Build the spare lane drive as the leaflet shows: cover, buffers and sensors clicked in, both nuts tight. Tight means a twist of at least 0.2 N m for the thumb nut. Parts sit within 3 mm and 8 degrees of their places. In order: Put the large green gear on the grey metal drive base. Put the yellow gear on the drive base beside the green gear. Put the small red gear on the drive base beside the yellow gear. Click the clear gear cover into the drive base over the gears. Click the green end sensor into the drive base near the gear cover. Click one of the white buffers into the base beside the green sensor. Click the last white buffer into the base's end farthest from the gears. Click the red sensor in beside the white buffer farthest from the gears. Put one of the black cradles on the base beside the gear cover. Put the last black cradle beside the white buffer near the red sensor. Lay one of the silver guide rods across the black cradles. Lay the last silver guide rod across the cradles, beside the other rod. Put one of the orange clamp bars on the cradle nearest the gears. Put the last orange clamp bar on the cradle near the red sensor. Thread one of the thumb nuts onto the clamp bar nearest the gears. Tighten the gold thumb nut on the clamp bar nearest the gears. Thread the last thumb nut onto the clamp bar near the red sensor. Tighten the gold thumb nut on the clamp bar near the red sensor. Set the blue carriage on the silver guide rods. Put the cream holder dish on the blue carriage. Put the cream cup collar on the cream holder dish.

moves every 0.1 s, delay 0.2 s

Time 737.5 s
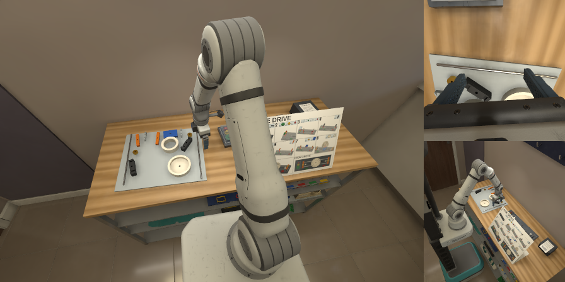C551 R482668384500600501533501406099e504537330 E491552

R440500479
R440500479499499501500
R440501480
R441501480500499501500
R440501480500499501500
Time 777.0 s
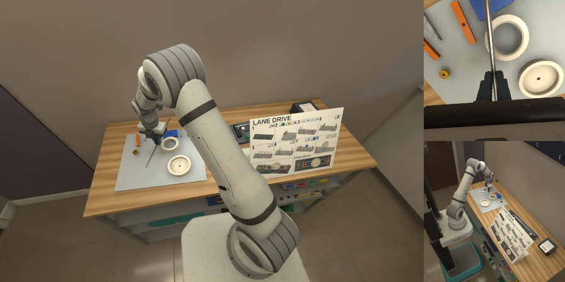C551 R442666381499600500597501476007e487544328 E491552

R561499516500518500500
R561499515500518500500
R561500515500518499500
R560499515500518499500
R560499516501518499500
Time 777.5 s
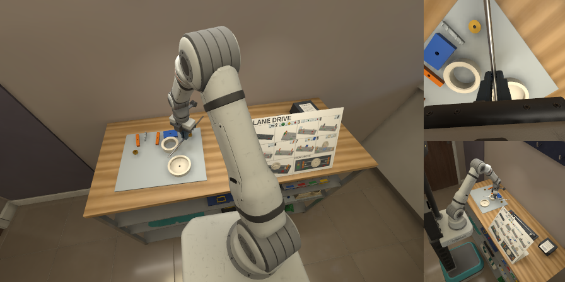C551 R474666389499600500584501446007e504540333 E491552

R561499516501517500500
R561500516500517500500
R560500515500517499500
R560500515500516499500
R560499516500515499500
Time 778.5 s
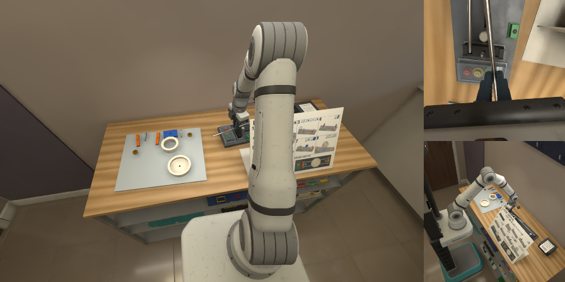C551 R537666406498600500540501408007e537542341 E491552

R557504515501508500500
R547511512500505500500
R536517509
R521520506
R509518503501500499500
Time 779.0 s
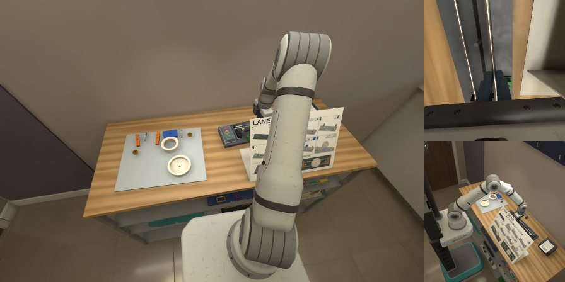C551 R565669413498600500526500403007e551550346 E491552

R502511500
hold
hold
hold
hold
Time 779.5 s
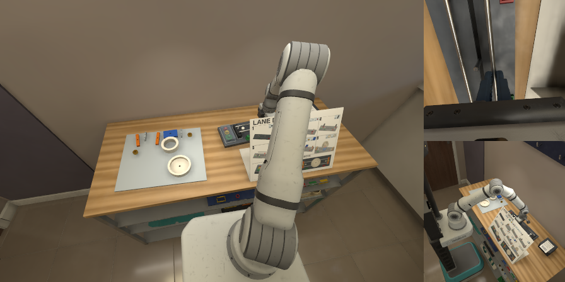C551 R569675414499600501526501403007e553553349 E491552

R500502500
R500504500
R500505500
R500505500
R500505499
R500505499
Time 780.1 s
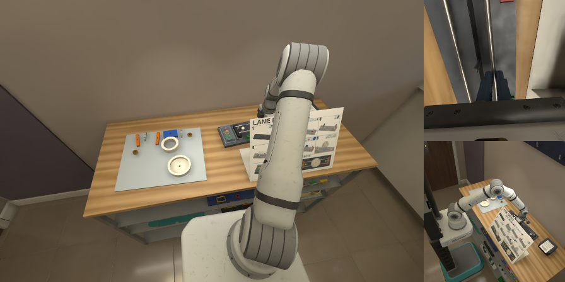C551 R569678414499600500526501403007e553554349 E491552

R500505500
R500503500
hold
hold
hold
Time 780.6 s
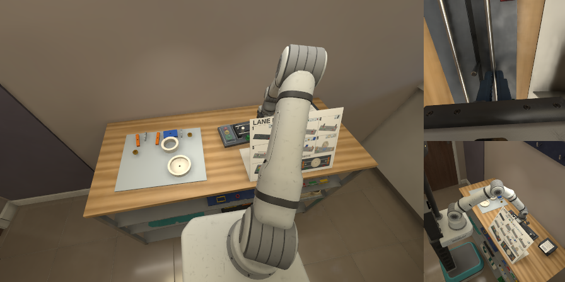C551 R569680414499600501526501403007e553555350 E491552

R500501500500500500510
R500501500500500500509
hold
hold
hold
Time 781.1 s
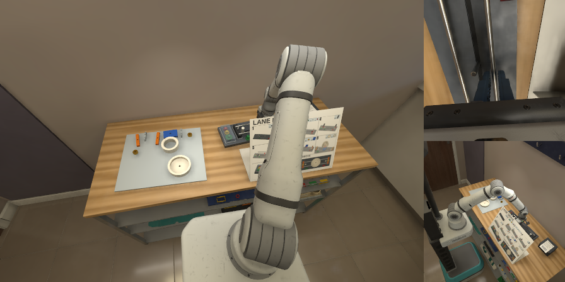C551 R569680414499600501526501403016e553556350 E491552

hold
R500488500
R497476499
R484468498
R468470497
R453479498499501500500
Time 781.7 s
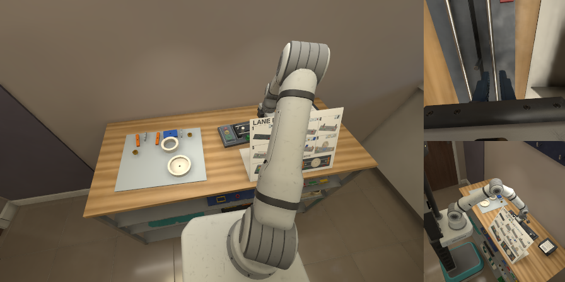C551 R567672414499600501526501403016e551551347 E491552

R444491497499502500540
R440498496500502500540
R439500495500502500540
R439500495500502500540
R440501496500502501540
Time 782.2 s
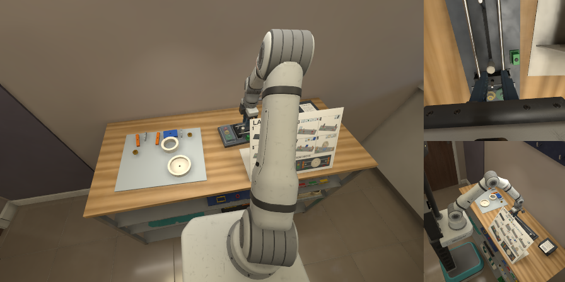C551 R538667412500600500523500403031e536545344 E491552

R440501496500503501540
R440501496500503501540
R440501496500502500540
R440501496500502500532
R440501496500503500500
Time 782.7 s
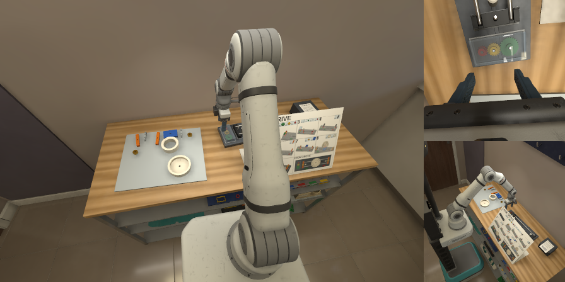C551 R507667410500600500519500402076e519545343 E491552

R440501495500503501500
R440501495500503501500
R440501496
R439501496500502500500
R439501496500503500500
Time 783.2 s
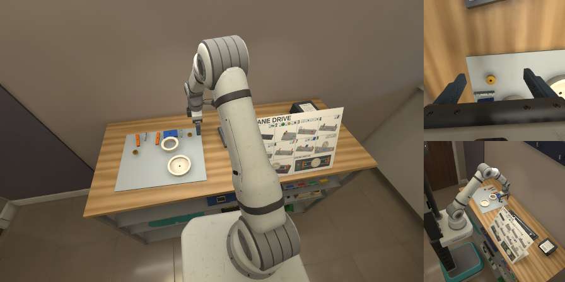C551 R475668407500600500514500401099e503549342 E491552

R440501495
R441501496501502501500
R441501496
R443502496500502501500
R451506497
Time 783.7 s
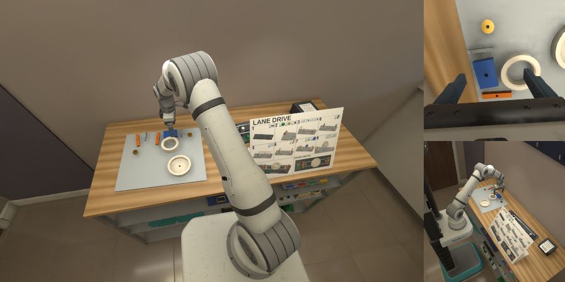C551 R444668405500600500510500400099e486558340 E491552

R462510497
R475513498
R486513499
R495509500
hold
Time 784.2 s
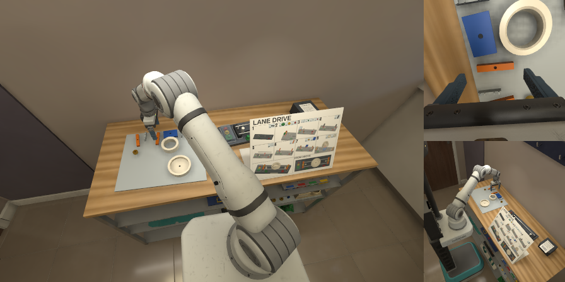C551 R426674404500600500509500400099e476568341 E491552

hold
hold
R500509499
R499518498
R499524498500499499500
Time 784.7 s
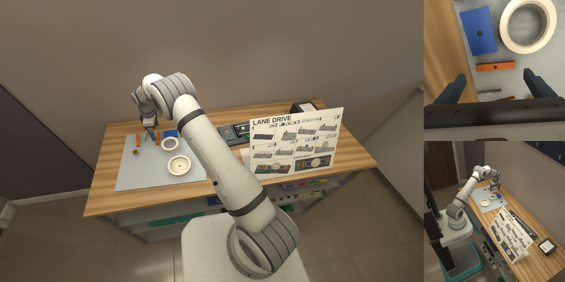C551 R425675403499600500509500400099e476569341 E491552

R499523499
R500519499
R500513500
R500506500
hold
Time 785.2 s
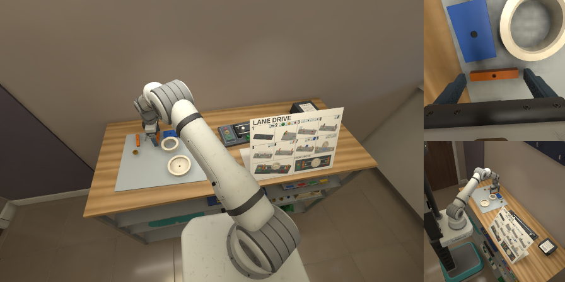C551 R425686403500600500510500400099e474576343 E491552

R500499500
R500500500500500500474
R500500500
hold
hold
hold
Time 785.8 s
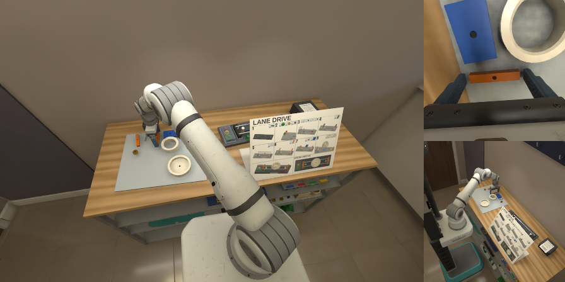C551 R425687403500600500510500400089e474576343 E491552

hold
hold
hold
R500488500
R501476500
R506462500
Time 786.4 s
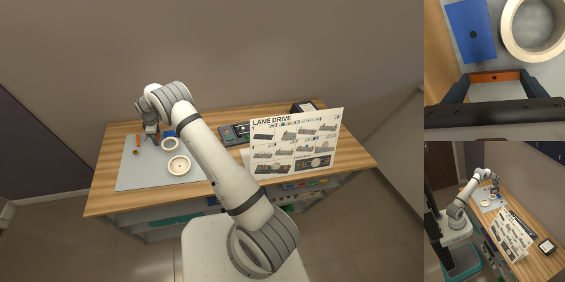C551 R425685403500600500510500400083e474575343 E491552

R515456501500499500500
R531460503500498500500
R545471504500498500500
R554485504500498500500
R558494504500497500500
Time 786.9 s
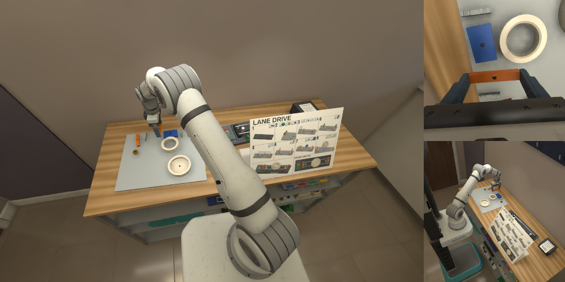C551 R437667404499600501512501401083e483559339 E491552

R559499504500497499500
R559499504499497499500
R559500504499497500500
R559500505500497500500
R559500505500497499500
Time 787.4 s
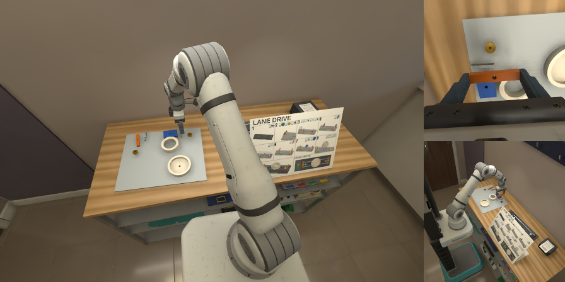C551 R467665406499600500517500401083e499549340 E491552

R559499504500497499500
R559499504500497500500
R559499504500497500500
R559500504500497499500
R558500505500498499500
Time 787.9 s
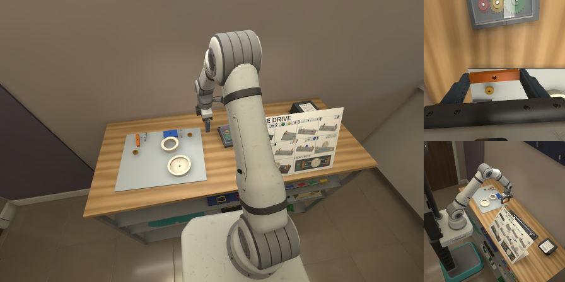C551 R498665409499600500523501403083e515545342 E491552

R557500504500498500500
R555500504
R548501503
R539502503
R527505502500500499500
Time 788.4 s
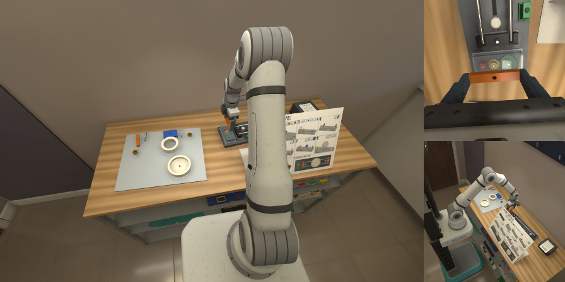C551 R527666411499600501525501403083e530544343 E491552

R518506501
R508504501
R503501501
R500500500
hold
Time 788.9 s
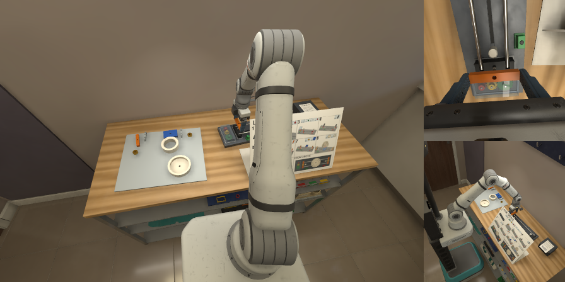C551 R536668412500600501526501403083e534545345 E491552

hold
R500502499
R500505499
R500506500
R500506500
R500505500500499500500
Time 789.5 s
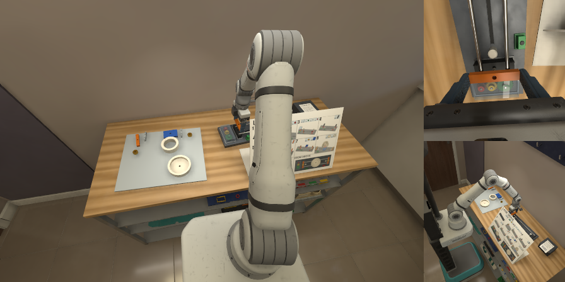C551 R536669412500600501525501403083e534546345 E491552

R500505499
R500505500
R500506500
R500506500
R500505500
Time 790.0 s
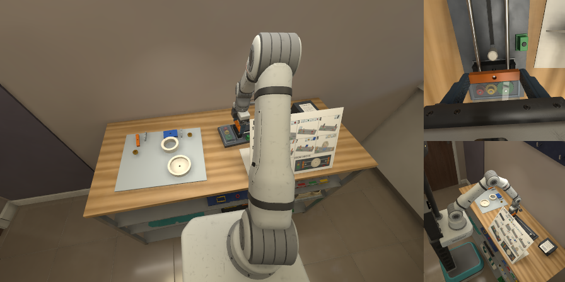C551 R536673412500600501526501404083e534548347 E491552

R500505499
R500506500
R500506500
R500505500
R500505499
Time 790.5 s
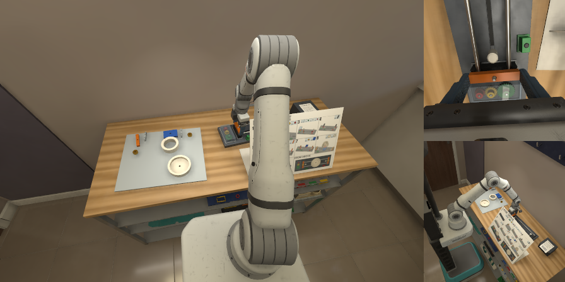C551 R536676412500600500526501404083e534550348 E491552

hold
hold
R500500500
hold
hold
hold
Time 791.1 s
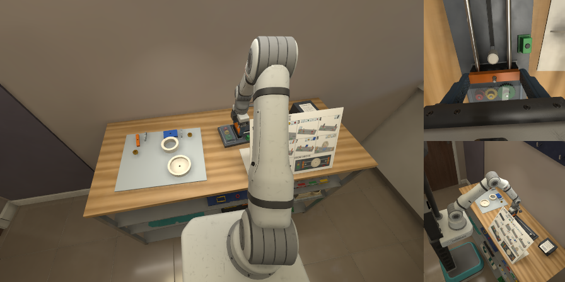C551 R536676412500600500526500404083e534550349 E491552

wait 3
R500501499
hold
R500502500
hold
R499502500
hold
R499502499
hold
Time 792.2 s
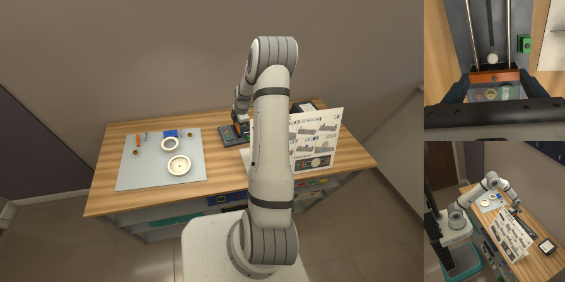C551 R536676412500600500526500404083e534550349 E491552

R501502499
hold
R500500500
R500501500
R500502500
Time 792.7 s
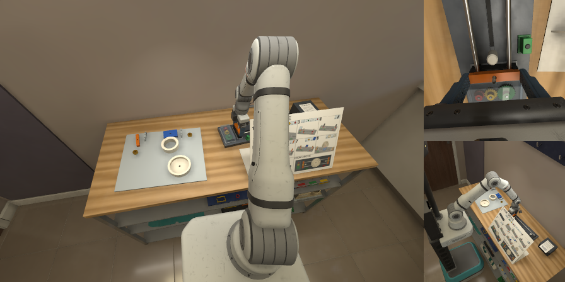C551 R536677412500600501526501404083e534550349 E491552

hold
hold
R500500500
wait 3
R500500500500500500510
R500500500500500500509
hold
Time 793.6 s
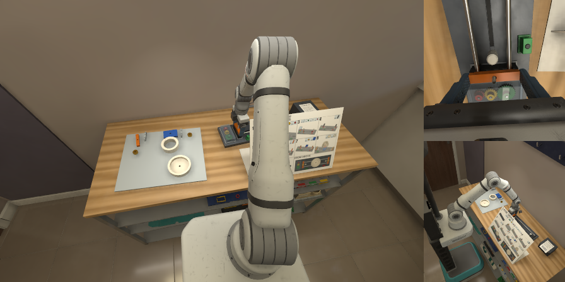C551 R536677412500600500526500404083e534550349 E491552

hold
hold
hold
R500489500
R496478500
R479473498
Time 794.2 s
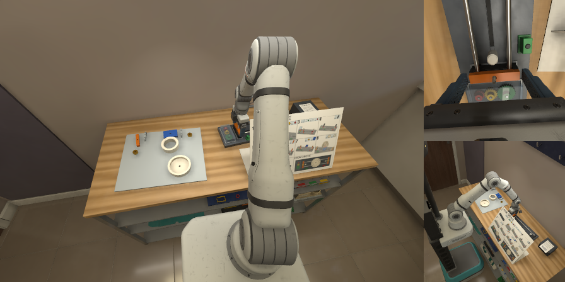C551 R536677412500600500526500404092e534549348 E491552

R460478496
R446487496
R440495495500500500506
R438499495
R438501495500499500500
